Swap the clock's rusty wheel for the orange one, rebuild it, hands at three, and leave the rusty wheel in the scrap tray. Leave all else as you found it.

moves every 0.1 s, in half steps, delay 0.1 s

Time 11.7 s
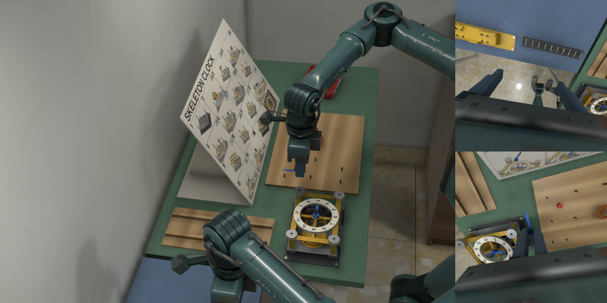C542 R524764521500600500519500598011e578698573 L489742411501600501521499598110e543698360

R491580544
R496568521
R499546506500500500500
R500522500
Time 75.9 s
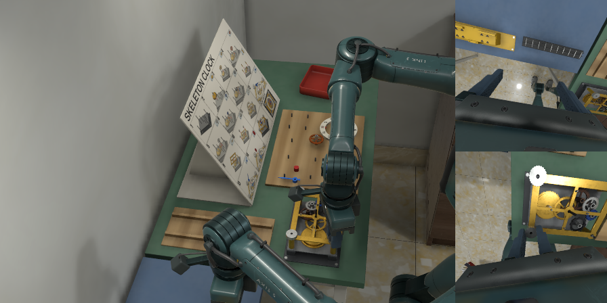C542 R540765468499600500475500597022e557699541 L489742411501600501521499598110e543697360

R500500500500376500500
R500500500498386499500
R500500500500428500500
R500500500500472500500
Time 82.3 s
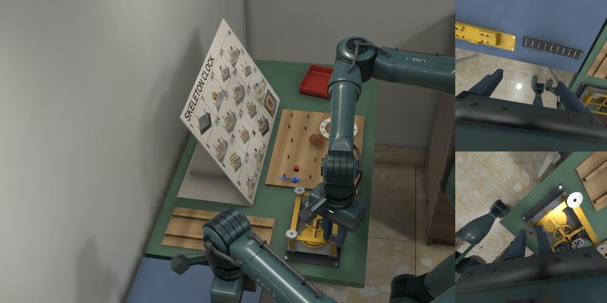C542 R540765468500600500411500545022e557699541 L489742411501600501521499598110e543696360

R500494500500474500500
hold
hold
R500478500
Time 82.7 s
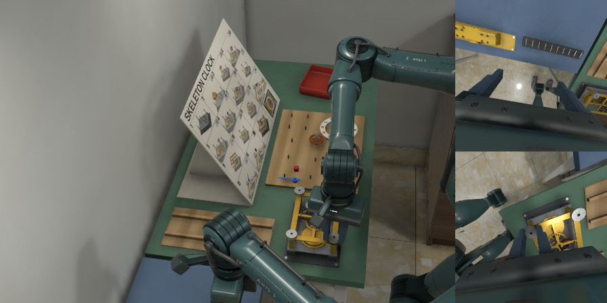C542 R540764468500600500406500535022e557699541 L489742411501600501521499598110e543696360

R499458506500504500500
R496452537500526500500
R492462573500552500500
R491484593500574500500
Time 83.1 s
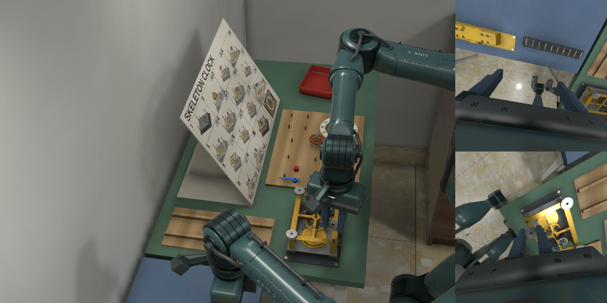C542 R539756475499600499415500552022e560694548 L489742411501600501521499598110e543696360

R489504601501586498500
R488516606501590498500e549500576
R489518609501592498500e553502571
R488518606500590500500e554504564
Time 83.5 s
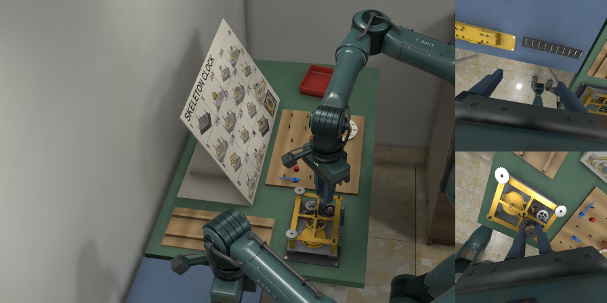C542 R536758498500600500464500593022e570694565 L489742411501600501521499598110e543697360

R488518606502590501500
R489520609502592501500
R487520607502592501500
R486520609500592500500
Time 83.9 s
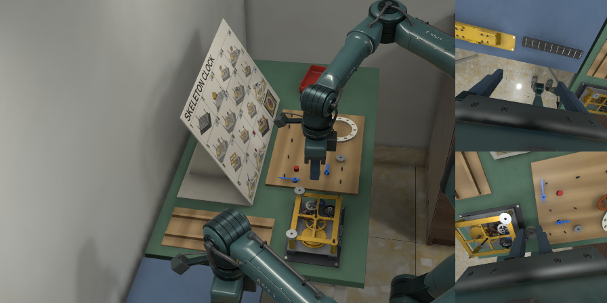C542 R534761518500600500523500597022e579696574 L489742411501600501521499598110e543697360

R488518606500590500500
R488522606500590500500e544504528
R488528599503592499500e534506521
R492544577503590499500e522520514
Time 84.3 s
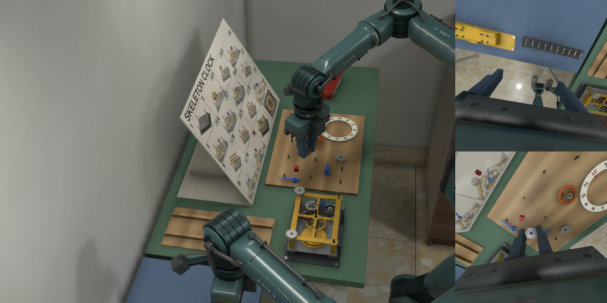C542 R530767543500600500584500555022e592699584 L489742411501600501521499598110e543697360

R495560553502588501500e512522507
R497560527502574501500
R497538508502554501500
R501520498500530500500
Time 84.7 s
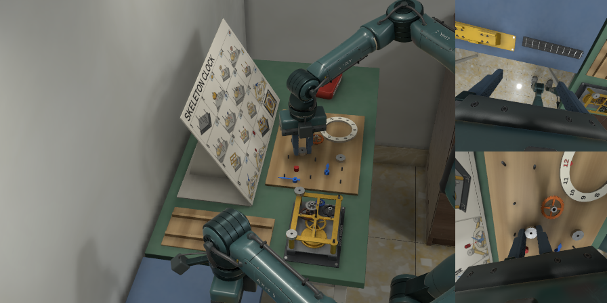C542 R529778550500600501600500504022e593703585 L489742411501600501521499598110e543697360

hold
R500502500
hold
R500502500500500500510
R500502500500500500508
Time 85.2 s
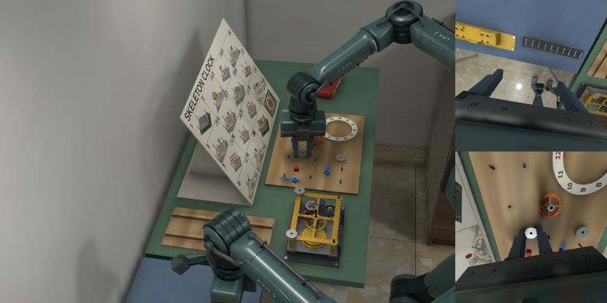C542 R529779550500600500600500498022e593703585 L489742411501600501521499598110e543697360

hold
hold
R500498500
R500486500
R499472497500504500500
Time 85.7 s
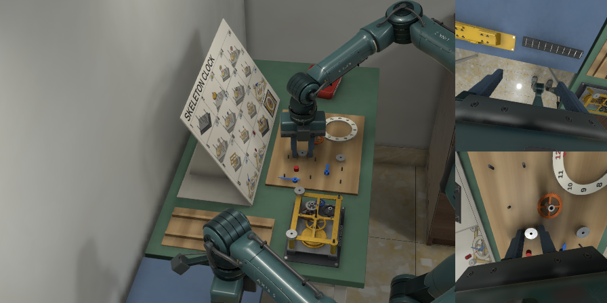C542 R529779550500600500600500498030e593703585 L489742411501600501521499598110e543697360

R497460489500532500500
R497452479500566500500
R496456465500592500500
R493466451502608501500e476480485
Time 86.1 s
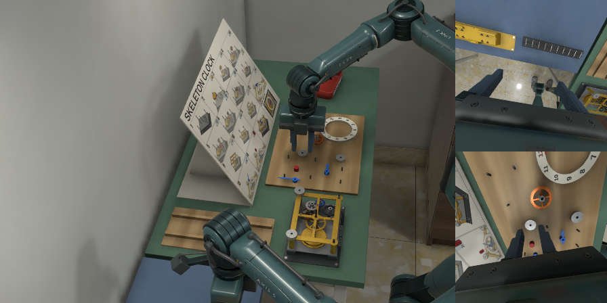C542 R529771548500600500597500475030e593701585 L489742411501600501521499598110e543697360

R492474441500616500500e468482480
R491478435500618500500e465482476
R492480434500616500500e465486476
R490480433502616501500
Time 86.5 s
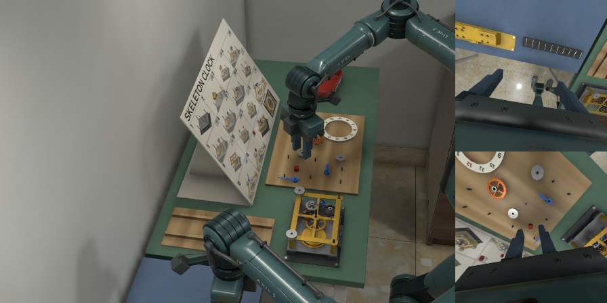C542 R528765536500600500547500412030e587697581 L489742411501600501521499598110e543697360

R491478431500618500500
R493480432500618500500
R491480435500616500500e466480467
R491482438500618500500
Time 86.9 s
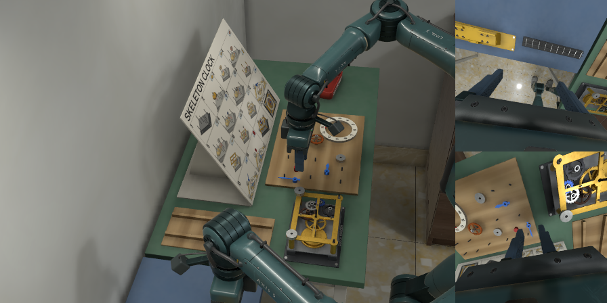C542 R526760520500600500455500411030e577693572 L489742411501600500521499598110e543697360

R492486445500618500500
R492494448500616500500
R494506456500616500500
R495518466500614500500e478494472
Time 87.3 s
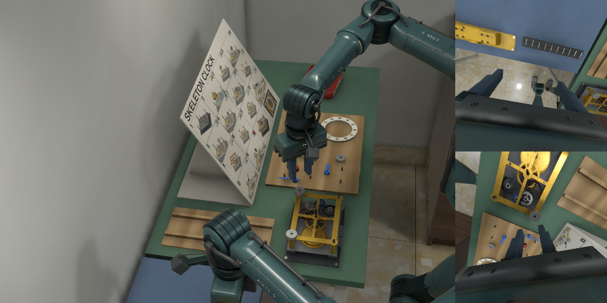C542 R524758508500600500403500475030e571691565 L489742411501600501521499598110e543697360

R497524482500596500500
R499520494500572500500
R500512500500540500500
R500504500500514500500
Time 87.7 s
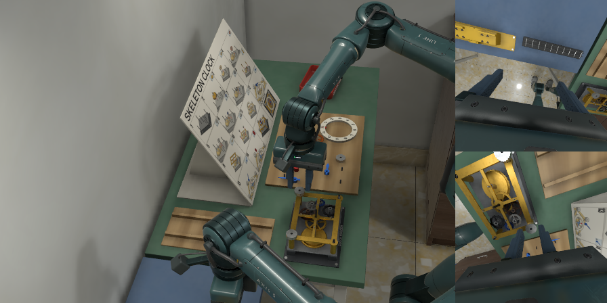C542 R524762505500600500406500534030e570691563 L489742411501600501521499598110e543697360

hold
hold
R502510501
R501520503
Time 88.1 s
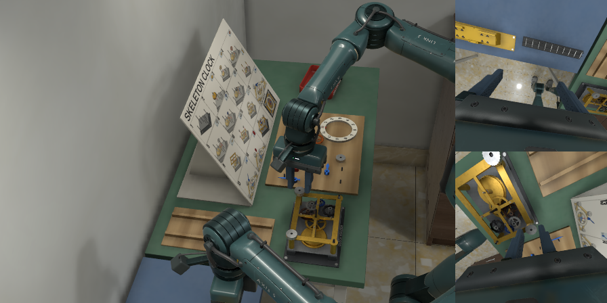C542 R524762505500600500408500539030e570691563 L489742411501600501521499598110e543697360

R499520502
R500514500
hold
R500502500500502500500
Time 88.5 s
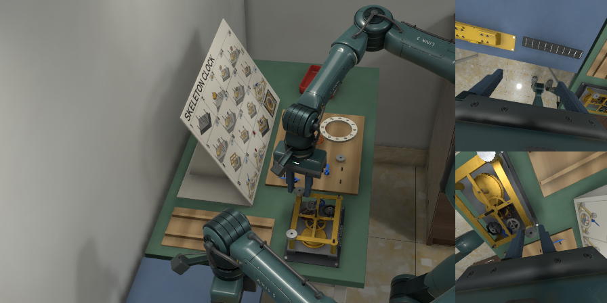C542 R524766505500600500408500539030e569693563 L489742411501600501521499598110e543697360

hold
R500500500500500500470
hold
hold
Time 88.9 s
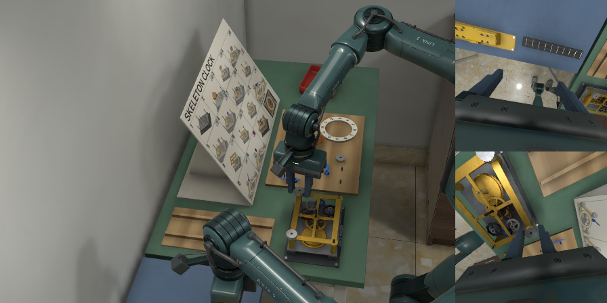C542 R524766505500600500408500540024e569693563 L489742411501600501521499598110e543697360

hold
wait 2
R500500500500450500500
R500500500500400500500
R500500500500380500500
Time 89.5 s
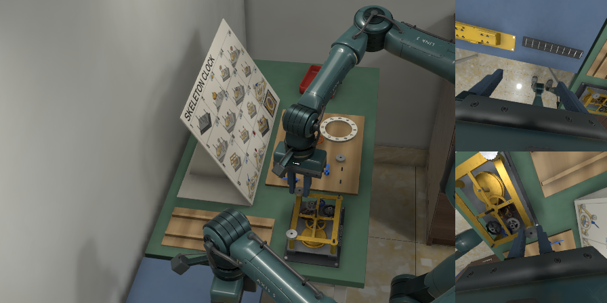C542 R524766505500600500404500527023e569693563 L489742411501600501521499598110e543697360

R500500500500378500500
R500500500500378500500e500500500
R500500500498378499500
R500500500498378499500
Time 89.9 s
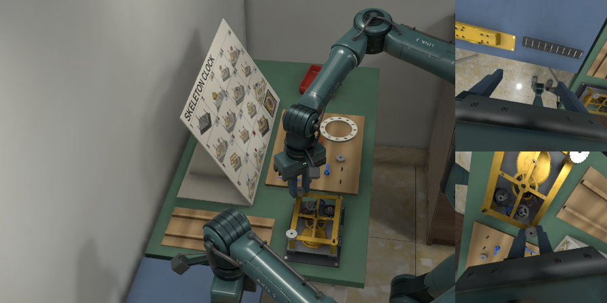C542 R524766505500600500418500442023e569695563 L489742411501600501521499598110e543697360

R500500500500376500500
R500500500500378500500
R500500500500378500500
R500500500498378499500
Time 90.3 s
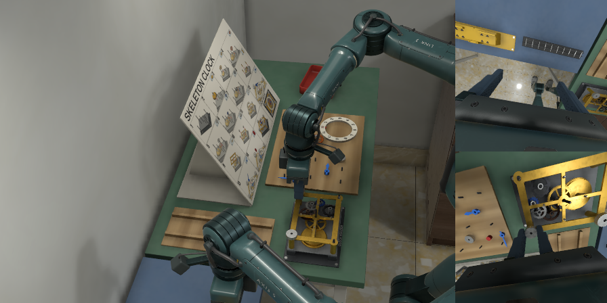C542 R524766505500600500505500400023e569697564 L489742411501600501521499598110e543697360

R500500500498376499500e500500500
R500500500498378499500
R500500500500378500500
R500500500500378500500
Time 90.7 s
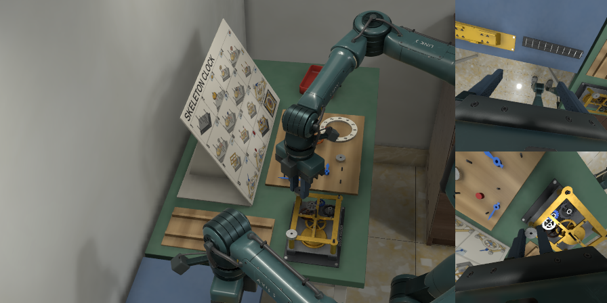C542 R524766505500600500574500433023e569697564 L489742411501600501521499598110e543697360

R500500500498378499500
R500500500498376499500
R500500500500378500500e500500500
R500500500500378500500
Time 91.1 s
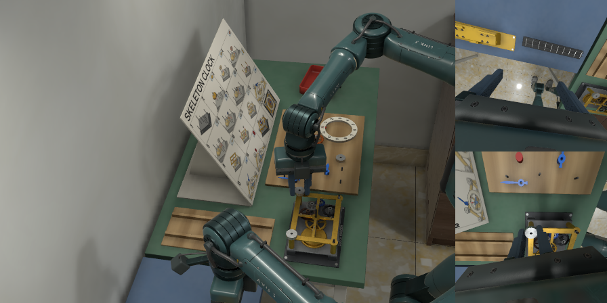C542 R524766505500600500596500527023e569698564 L489742411501600501521499598110e543697360

R500500500500378500500
R500500500500378500500
R500500500500378500500
R500500500501378498500e500500500
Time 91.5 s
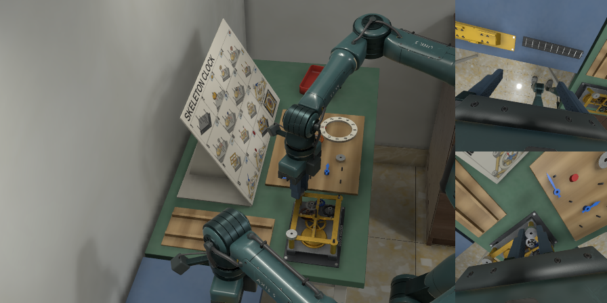C542 R524766505499600500539500592023e569700564 L489742411501600501521499598110e543697360

R500500500501376498500
R500500500500378500500
R500500500498386499500
R500500500500428500500
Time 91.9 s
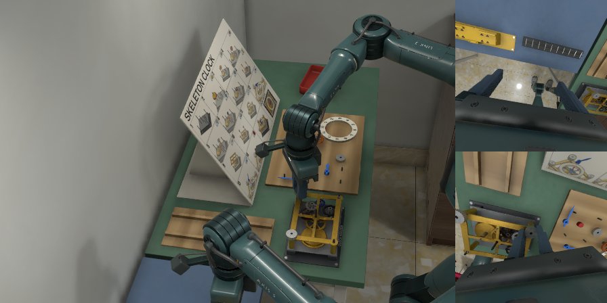C542 R524766505499600500452500588023e570700564 L489742411501600501521499598110e543697360

R500500500500472500500
hold
hold
R500500500500532500510e498492496
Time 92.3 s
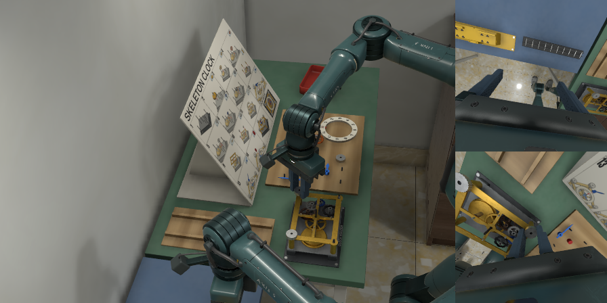C542 R524766505500600500434500575023e570700564 L489742411501600501521499598110e543697360

R500500500500566500506
R500500500500594500500
R500500500500612500500
R500500500500620500500
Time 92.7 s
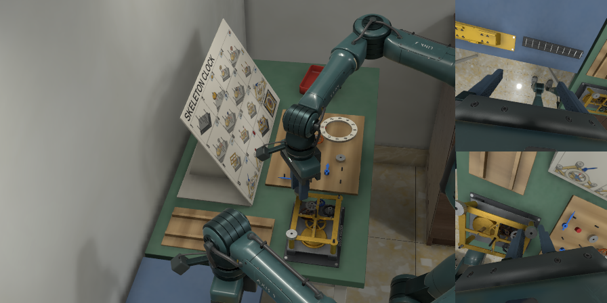C542 R524766505500600500481500598029e569699564 L489742411501600501521499598110e543697360

R500500500500622500500e498492496
R500500500502622501500
R500498500502622501500
R500500500500622500500
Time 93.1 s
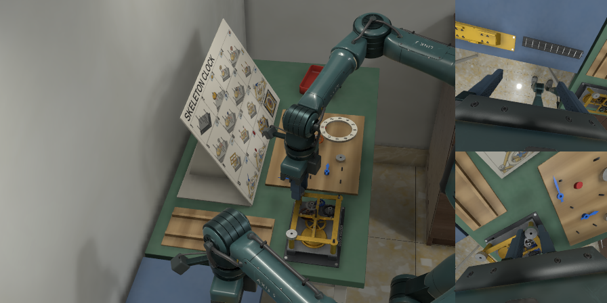C542 R524766505500600500556500583029e569698564 L489742411501600501521499598110e543697360

R500500500500622500500
R500500500500622500500
R500500500500622500500e502490501
R500500500500622500500
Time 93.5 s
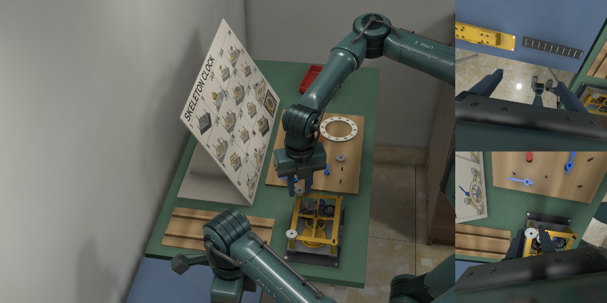C542 R524766505500600500600500497029e569698564 L489742411501600501521499598110e543697360

R500500500502622501500
R500500500502624501500
R500500500502622501500
R500500500500622500500
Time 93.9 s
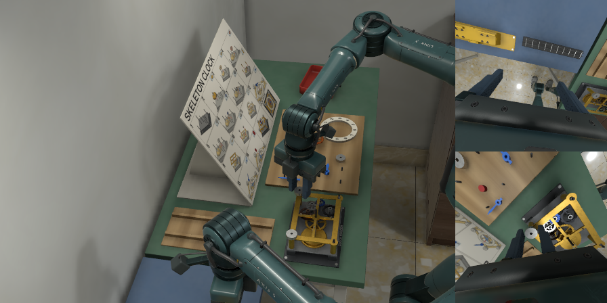C542 R524766505500600500568500427029e569697564 L489742411501600501521499598110e543697360

R500500500500622500500e502492501
R500500500502622501500
R500500500502622501500
R500500500500622500500
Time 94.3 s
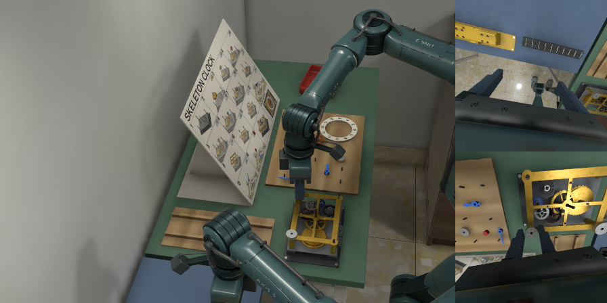C542 R524766505500600500474500403029e569696563 L489742411501600501521499598110e543697360

R500500500500620500500
R500500500500622500500e499488497
R500500500502624501500
R500498500502622501500
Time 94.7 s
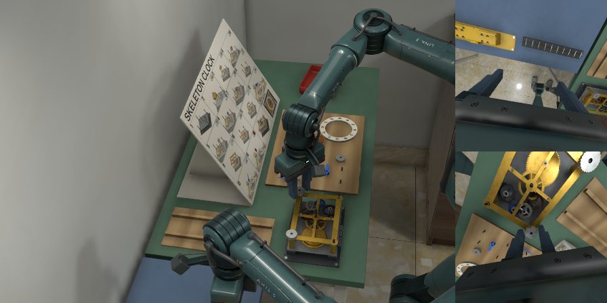C542 R524766505500600500409500460029e569694563 L489742411501600501521499598110e543697360

R500500500500612500500
R500500500500572500500
R500500500500528500500
hold
